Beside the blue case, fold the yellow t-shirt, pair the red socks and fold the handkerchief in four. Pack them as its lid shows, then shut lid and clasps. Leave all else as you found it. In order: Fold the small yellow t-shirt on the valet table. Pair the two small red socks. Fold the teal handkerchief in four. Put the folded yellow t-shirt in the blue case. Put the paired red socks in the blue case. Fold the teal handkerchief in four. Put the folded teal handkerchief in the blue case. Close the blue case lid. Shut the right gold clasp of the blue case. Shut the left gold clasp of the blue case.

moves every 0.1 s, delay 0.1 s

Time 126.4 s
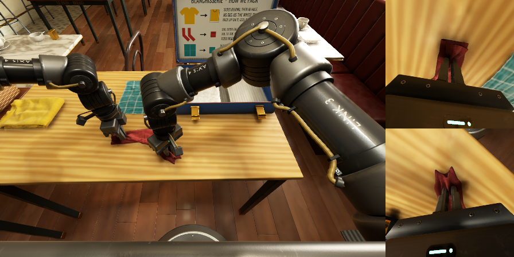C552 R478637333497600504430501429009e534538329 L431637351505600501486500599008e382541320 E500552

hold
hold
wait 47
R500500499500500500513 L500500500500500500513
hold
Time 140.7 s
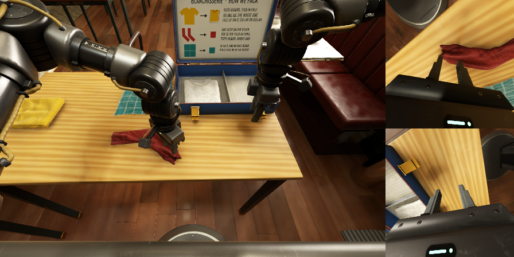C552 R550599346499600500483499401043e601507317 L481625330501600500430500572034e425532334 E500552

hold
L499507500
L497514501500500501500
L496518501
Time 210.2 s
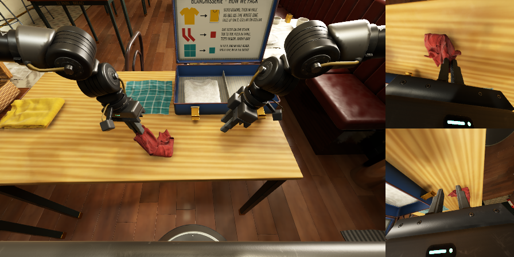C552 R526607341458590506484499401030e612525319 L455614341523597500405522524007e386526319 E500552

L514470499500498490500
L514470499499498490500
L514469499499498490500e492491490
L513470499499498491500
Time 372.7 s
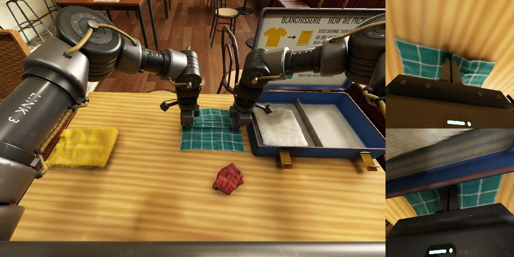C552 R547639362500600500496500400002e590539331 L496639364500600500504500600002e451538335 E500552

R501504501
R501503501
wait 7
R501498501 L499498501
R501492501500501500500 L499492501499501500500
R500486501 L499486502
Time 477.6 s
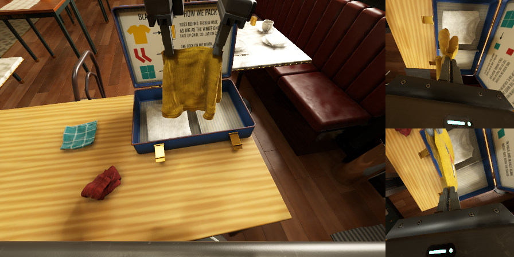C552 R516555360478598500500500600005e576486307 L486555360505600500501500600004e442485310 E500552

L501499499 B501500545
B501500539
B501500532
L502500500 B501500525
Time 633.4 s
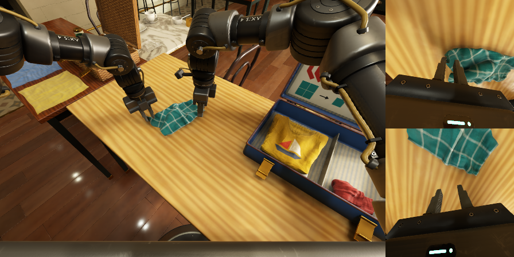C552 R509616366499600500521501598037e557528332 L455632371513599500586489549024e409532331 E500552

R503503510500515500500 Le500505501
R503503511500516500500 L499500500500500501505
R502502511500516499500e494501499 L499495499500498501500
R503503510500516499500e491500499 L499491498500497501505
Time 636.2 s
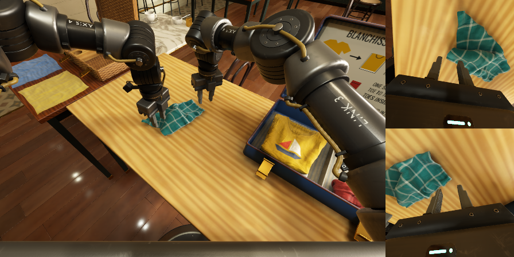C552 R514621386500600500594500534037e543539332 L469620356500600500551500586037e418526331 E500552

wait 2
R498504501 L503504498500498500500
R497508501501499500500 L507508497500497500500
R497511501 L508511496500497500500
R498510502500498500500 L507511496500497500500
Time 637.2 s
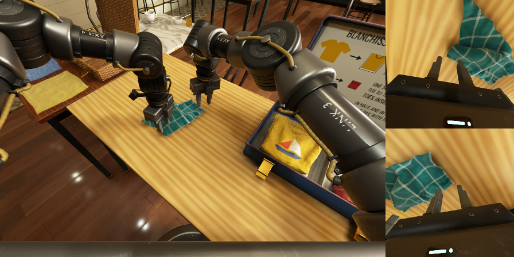C552 R513627387500600500593500536037e540544332 L473626354500600500546500589037e422530333 E500552

R499510501 L502510499
R500510501 L501510499
R499510500 L500510500
R500510500 L500510500
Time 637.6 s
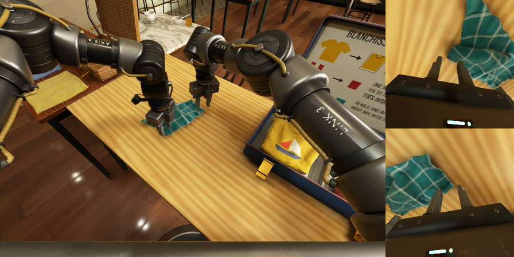C552 R512631387500600500593500536037e539547331 L474631354500600500546500589037e423534334 E500552

R500510500 L501510500
R500509500 L501509499
R500506500 L500506500
R500502500 L500502500
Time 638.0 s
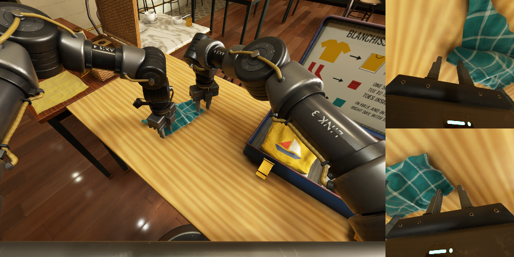C552 R512635387500600500593500536037e538550331 L474635354500600500546500589037e423537334 E500552

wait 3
R500500500
hold
hold
L500500500
R499501500 L500502500
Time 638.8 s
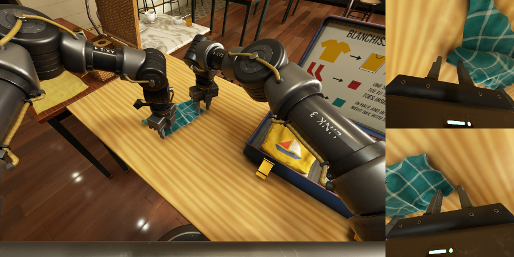C552 R512636387500600500593500536037e538551331 L474635354500600500546500589037e423537335 E500552

R499503500 L500503500
R500504500 L500503500
R501503500 L500503500
R500502500 L500503499
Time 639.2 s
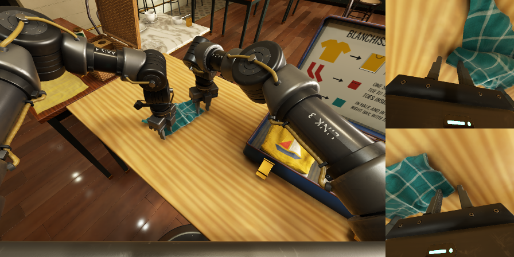C552 R512637387500600500593500536037e537551331 L474636354500600500546500589037e423538335 E500552

R500503500 L500503499
R500503500 L500503500
R500503500 L500503500
R500503500 L500503500
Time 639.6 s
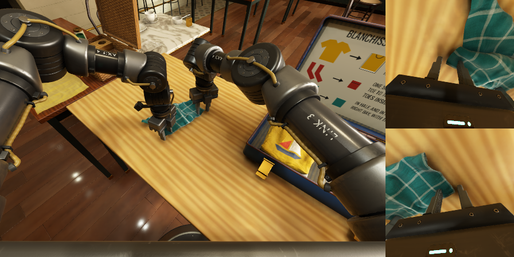C552 R512638387500600500593500536037e537552331 L474638354500600500546500589037e423539335 E500552

R500503499 L500503500
R500504499 L500503500
R500504500500500500497 L500504500500500500497
L500503501
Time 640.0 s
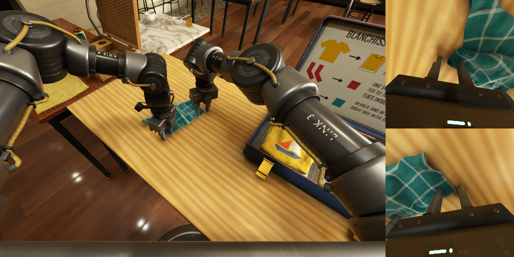C552 R512639387500600500593500536037e537553331 L474638354500600501546499589037e424540335 E500552

R499503499500499499493 L500503501499500500493
hold
R500504500500500500496 L500503500499500500496
R499504499 L500503501
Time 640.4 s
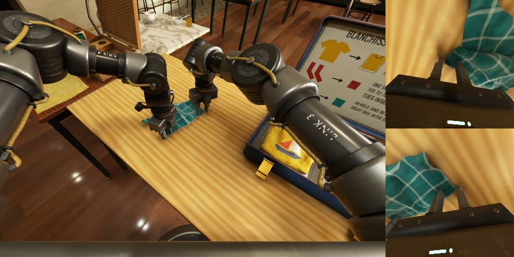C552 R512638387500600500593500537026e537553331 L474638354500600501546499589026e424540335 E500552

R500503500500500500497 L500503501499500501497
R500503500500500499490 L500503500499500501490
R500504500500500499497 L499503500500500500497
R500503500500500500505 L499503500500500500505
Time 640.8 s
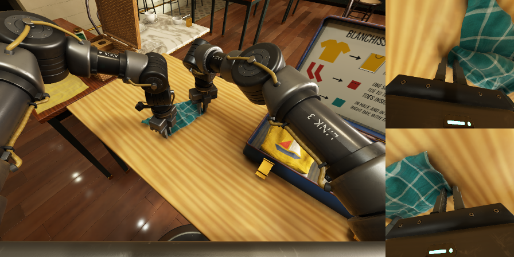C552 R511638387500600501593500536016e537552331 L474638355500600501546499589016e424540335 E500552

L499503500499500500500
hold
R500504500500500499496 L500503501499500500496
R499504500
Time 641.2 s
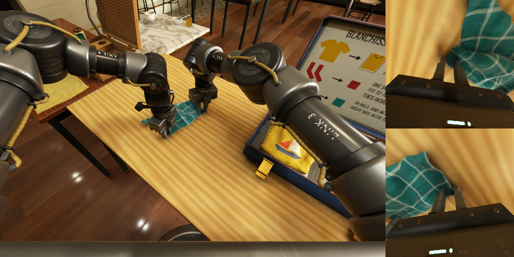C552 R511638387500600501593500536021e537552331 L474638355500600501546499589021e423540335 E500552

L500503501
R500503500
hold
R500504500
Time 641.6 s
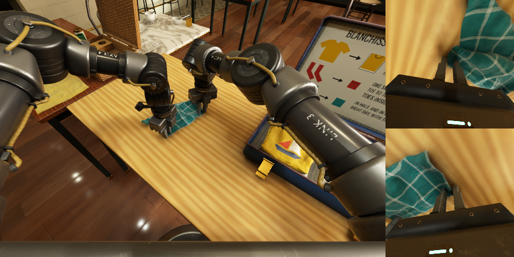C552 R511638387500600501593500536017e537552331 L474638355500600501546499589017e424540335 E500552

R500504500500500500496 L500503500499500500496
L500503501
R499503500
R500504500499500500497
R500504500500500500494
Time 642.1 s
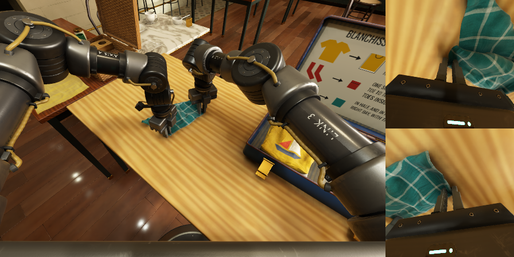C552 R511638387500600501593500536013e537552331 L474638355501600500546499589013e424540335 E500552

hold
R500503500500500500504 L500504500500500501496
hold
R500504500 L500503500
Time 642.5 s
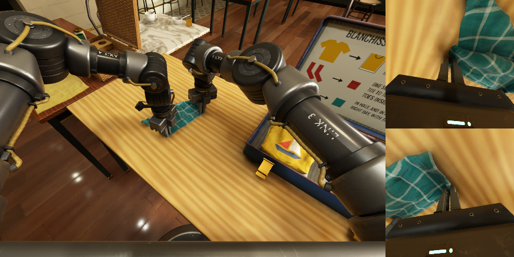C552 R511638387500600501593500536008e537552331 L474638355500600501546499589008e424540335 E500552

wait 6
R499503500
hold
R500504500
hold
hold
R500503500500500499497 L500504500
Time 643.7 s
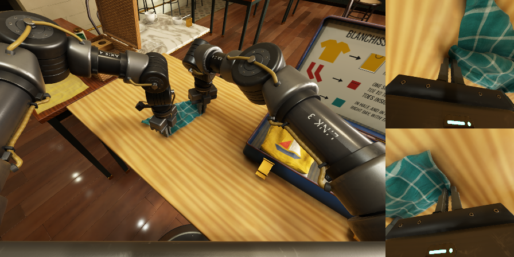C552 R511638387500600501593500536009e537552331 L474638355500600501546499589008e424540335 E500552

hold
R499504500 L500503500
hold
L500503500499500500495
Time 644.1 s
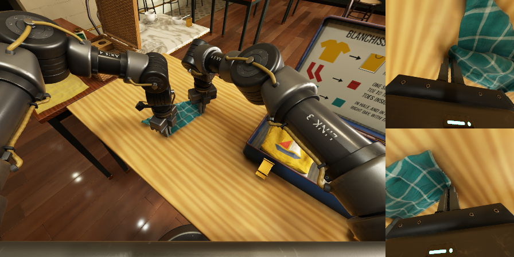C552 R511638387500600501593499536003e536553331 L475638355500600501546499589008e425540335 E500552

hold
L500504501
hold
L499503500
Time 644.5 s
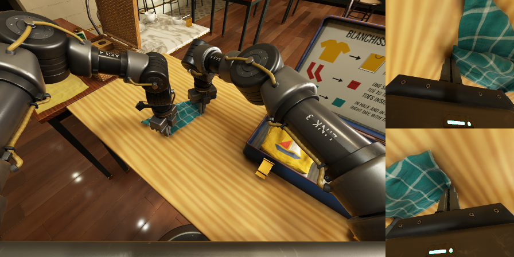C552 R511638387500600501593499536003e536553331 L475638355500600501546499589002e425540335 E500552

hold
hold
hold
hold
hold
R500503500
hold
R500504500 L500504500
hold
L499503500
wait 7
L500504500
hold
L499503500
hold
hold
hold
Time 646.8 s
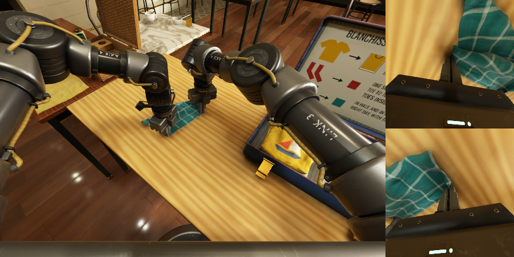C552 R511638387500600501593499536003e536552331 L475638355500600501546499589002e424540335 E500552

hold
hold
hold
L500504500
hold
L499503500
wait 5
L500504500
hold
L499503500
hold
hold
hold
hold
L500504500
hold
hold
L499503500
hold
hold
hold
hold
R500503500 L500504500
hold
hold
R500504500
hold
hold
R499503500499500500500 L499503500
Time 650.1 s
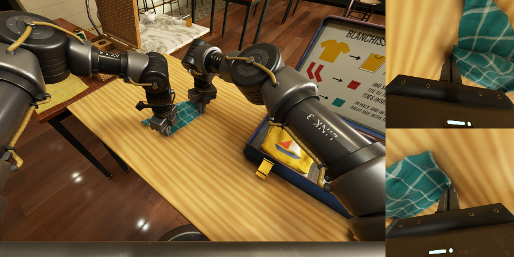C552 R511638387500600501593499536003e536552331 L475638355500600501546499589002e425540336 E500552

R500502500 L500502500
R500501500499500501500 L500501500
R500499499 L500499500
R500497499 L500497500500500499500
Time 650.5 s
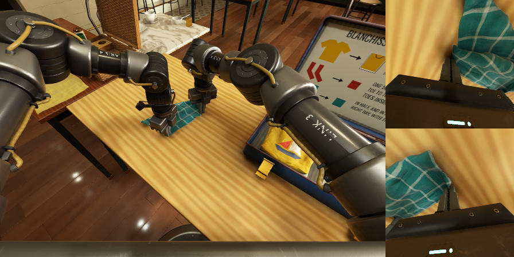C552 R511638386500600500593501536003e537552331 L475638355500600500546500589002e425540335 E500552

R500495499500500500495 L500495500
R500494498 L500494499500501499500
R501493498499501501500 L500493498
R502491497499502501500 L500492498500502500500
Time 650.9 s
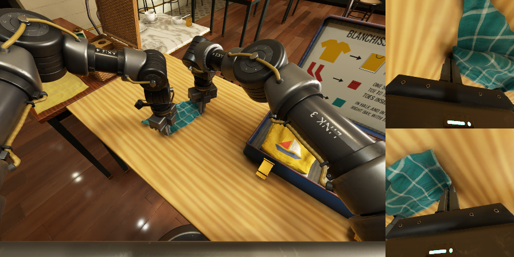C552 R511636386499600499593501536002e538550331 L475636355501600500547499588002e423538335 E500552

R502490496499502501500 L500490499500502500500
R502487494499503501500 L500487498501503499500
R504485493499504501500 L500484498501503499500
R504483492499504501500 L499483497501504499500
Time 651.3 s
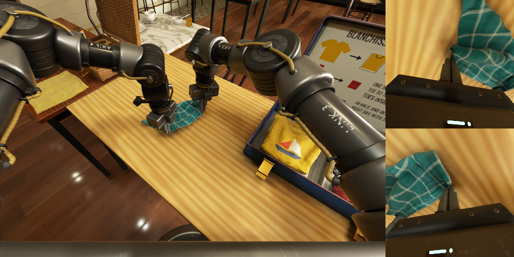C552 R512631383498600498595503532002e544545333 L474631354502600501550498586002e421535334 E500552

R505483491499504501500 L499483497500505499500
R505481490499505500500 L499482498500505499500
R505480489499506500500e522480501 L499480498500506499500
R505478487500508501500e522476500 L499478497501508500500
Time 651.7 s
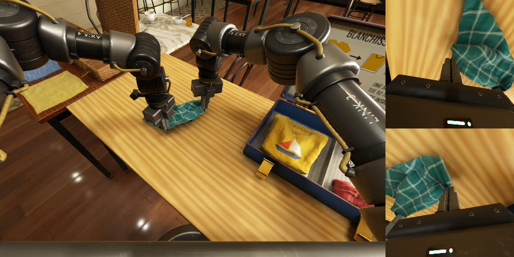C552 R513624380497600497596504526002e550541333 L474624353503600501555497583002e419531333 E500552

R507475485499509501500e525473498 L499476497501509500500
R507474483499510501500e524475497 L499474497500510499500
R508473482499510501500e524473495 L499473498500510499500
R507474482499510500500e521475494 L499474498500510500500
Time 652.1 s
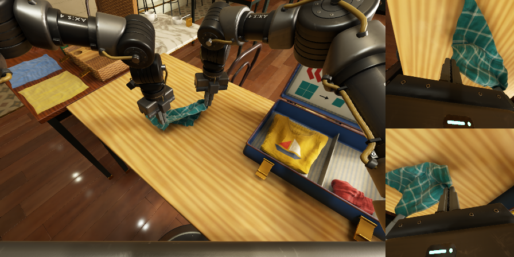C552 R516614374495600498599505513002e560530333 L473614352505600502566496575002e417524331 E500552

R507473482499511500500e519476493 L499473498500510500500
R507473482500511500500e518476492 L500474497500511500500
R508474481500511500500e518474490 L501474497500511500500
R507474480499511500500e516476490 L502474497500511500500
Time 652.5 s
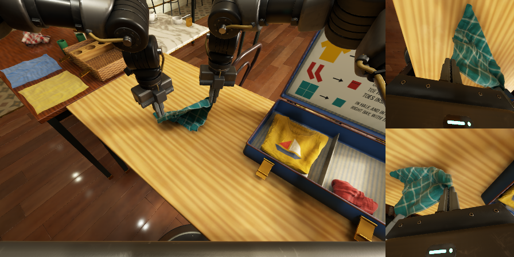C552 R519603366495600499600505498002e569520330 L473603351505600501577495564002e416516327 E500552

R506474479499511500500e514475488 L502473497500511500500
R506474480500510500500e514477488 L502474497500510500500
R506476481500509500500e513481489 L502476497500509500500
R505477482499508500500 L503478497500509500500
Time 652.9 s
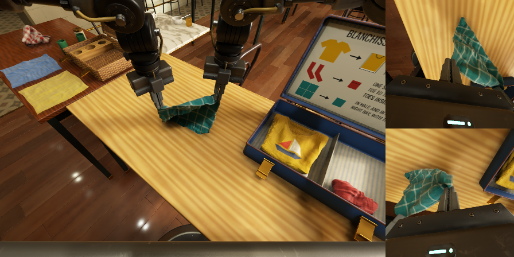C552 R522592358494600499598505483002e575509325 L474592350505600501585495552002e416508324 E500552

R504480484499507500500e508483490 L503480497500508500500
R503480487500507500500e505479488 L502480497500506500500
R503481487500506500500e505482488 L501481496500505500500
R502482487500505500500 L501482496500505500500
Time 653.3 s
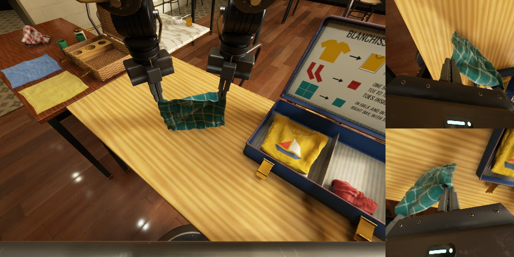C552 R523584352494600500596505473002e579502320 L475584349505600500590495543002e417503321 E500552

R502484489499504500500 L502484497500505500500e503487492
R502485491499504500500 L502485497499504500500e503485491
R502487492500503500500 L502487497500503500500e503487492
R501492494500502500500 L501492497500502500500e502492495
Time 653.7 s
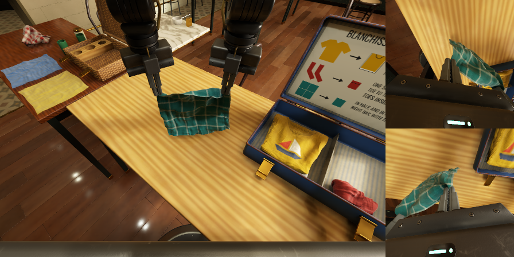C552 R524577347494600499594505467002e581497317 L476577347505600499593495537002e418497318 E500552

hold
hold
R499500501
L500500501
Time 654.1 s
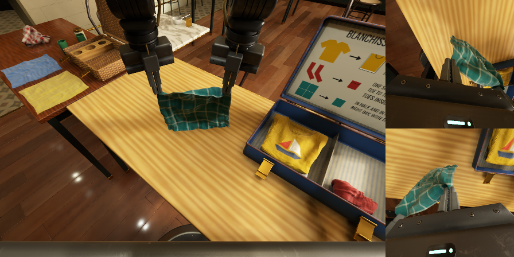C552 R524576346494600499594505466002e582496316 L476576347505600500593495536002e418495316 E500552

hold
hold
hold
hold
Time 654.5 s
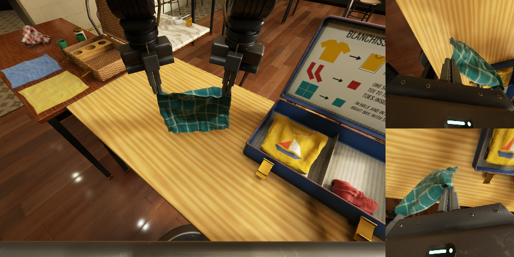C552 R524576346494600499594505466002e582496316 L476576347505600500593495536002e418495317 E500552

hold
hold
hold
hold
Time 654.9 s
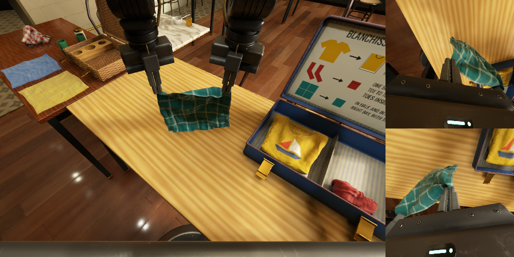C552 R524576346494600499594505466002e582496316 L476576347505600500593495536002e418495316 E500552

R500500499 L500500499
R501502498 L501501498
R503504497501500500500 L502502497
R504506497 L503503498501500500500
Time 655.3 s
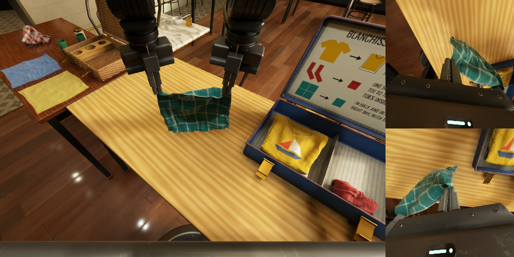C552 R524576346494600500594505466002e582496316 L476576346505600500593495536002e418495316 E500552

R504507498501500499500 L503503498
R503508499 L502504499501500500500
R501508500501501500500 L501506500
R501508502501501500500 L500506501501500500500
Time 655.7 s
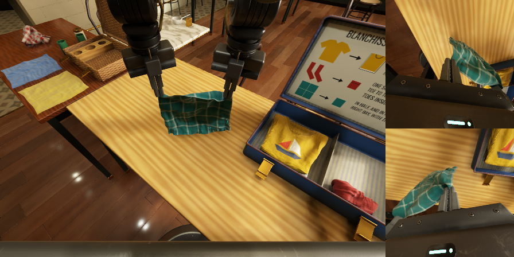C552 R526579345495600501594505466002e583497317 L477578346505600501593495536002e418496317 E500552

R502509503501500500500 L501507502501500500500
R502510507501500500500 L501508506501500500500
R502510511502500500500 L501510511501500500500
R501511516 L501511516501500500500
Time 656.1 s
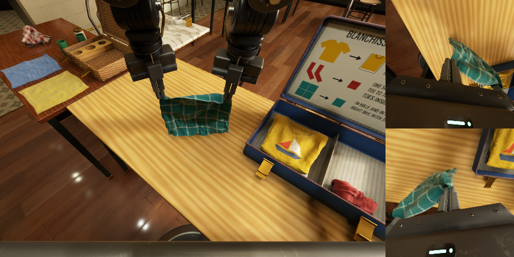C552 R526583348495600503594506466002e584500318 L477581348505600502593494536002e419498319 E500552

R501512519502500500500 L501512519502500500500
R502512521 L502513521
R502512521502500500500 L502514521502500500500
R501513521502500500500 L501513521502500500500
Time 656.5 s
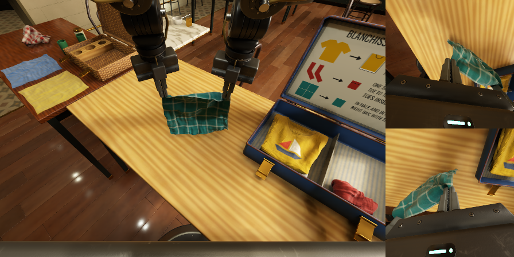C552 R527588355495600504594506466002e583503321 L478586356505600504593494536002e422502321 E500552

R500513521502500500500 L500513521502500500500
R500513522502500500500 L500513522502500500500
R500513523502500500500 L500513523502500500500
R500514523503500500500 L500513523503500500500
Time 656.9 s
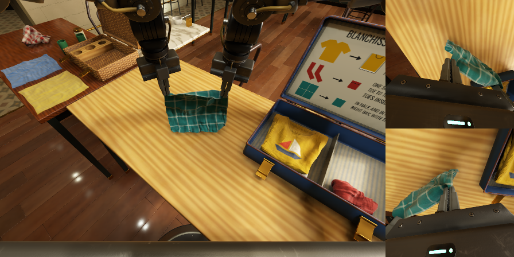C552 R527593364495600507594507466002e580508324 L478592365505600506593493536002e425506324 E500552

R500514523e490509505 L500514523503500500500
R500513523503501500500 L500514523503500500500
R500512522 L500513522
R500513521503500500500 L500513521502500500500e510509505
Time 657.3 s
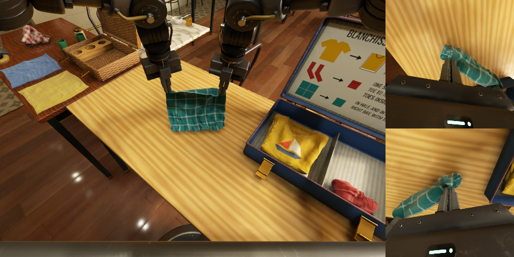C552 R527599374495599510594508466002e575512326 L478597374505599510593492535002e429511327 E500552

R501514521 L500513520503500500500
R500514520503500500500 L500514520503500500500
R500513519 L500514519503500500500
R500512517503500500500 L500512518
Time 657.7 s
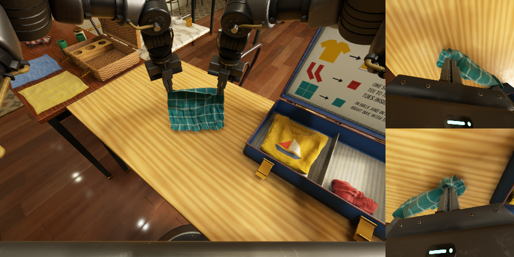C552 R527605382495599513594509467002e571517329 L478603383505599513593491535002e433516330 E500552

R500511516 L500511516502500500500
R500510514502500500500 L500510514502500500500
R500509512502500500500 L500510511502500500500
R500508510502500500500 L500508510502500500500
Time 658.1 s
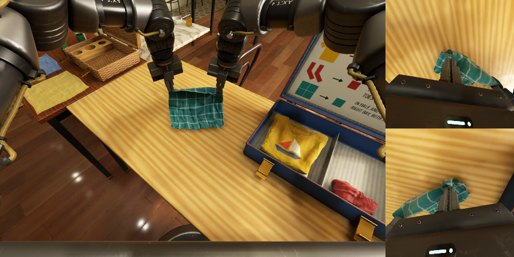C552 R527610389495599516594510467002e568522331 L478608389505599515593490535002e437521331 E500552

R500508509502500500500 L500507509502500500500
R500507508 L500507508502500500500
R500507507502500500500 L500506507502500500500
R500505506 L500505506
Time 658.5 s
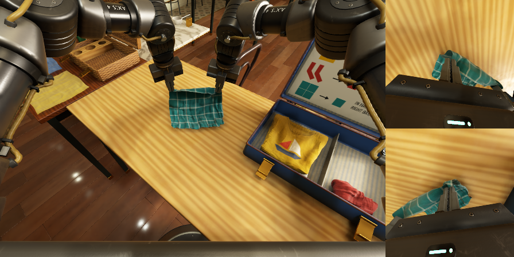C552 R527613393495598518594510467002e566525332 L478611393505598518593489535002e439524332 E500552

R500504504 L500504504501500500500
R500502502 L500503502
hold
L500500500
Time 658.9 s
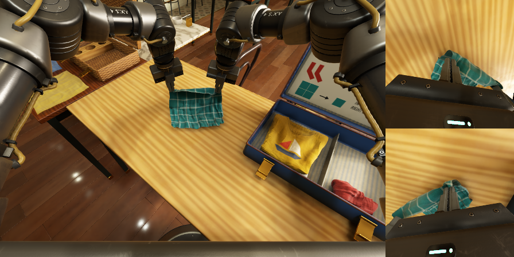C552 R528615394495598519594511468002e565527332 L478613394505598519593488535002e439526333 E500552

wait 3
R500500497501501500500 L501500497501501500500
R500501495 L501500493
R500501493501500500500 L501501491
R501502492 L501502490501500500500
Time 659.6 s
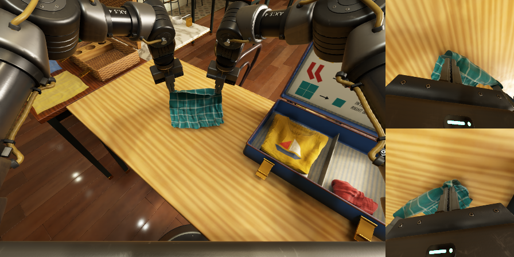C552 R527615393495598520594511467002e567527332 L479613393505598520593488534002e438525333 E500552

R501502492 L501503490
R500503491501500501500 L501504489
R500503490 L501505487
R501505489 L501505486501500499500
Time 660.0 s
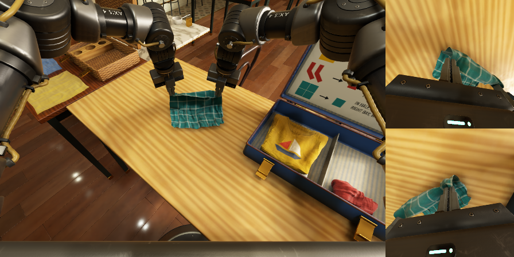C552 R528616390495598521594512467002e570526332 L479614389505598521593488534002e435525332 E500552

R501506488 L501506485
R501508487501500500500 L500508484501500500500
R501508486 L500510482
R501508486 L501509483e495499499
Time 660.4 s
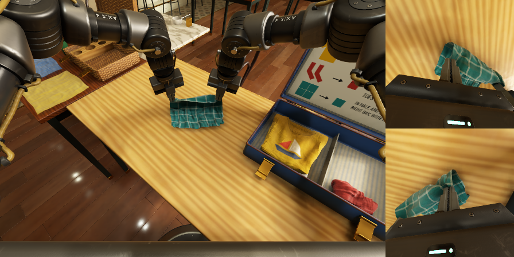C552 R528618385495597522594512467002e574527332 L479617383506597522593487534002e431525332 E500552

R502509487e505499499 L502509483
R502509488e504501500 L501509484
R501509488 L501510485
R501510488 L501511485
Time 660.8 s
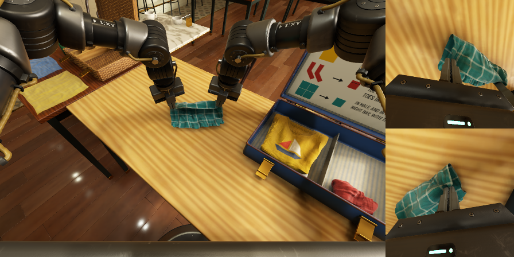C552 R528622380495597522594513468002e577527331 L480621376506597522593487534002e429525332 E500552

R501510488 L501511486
R501510489 L501510486
R501509490 L501510488
R501509491 L501510490
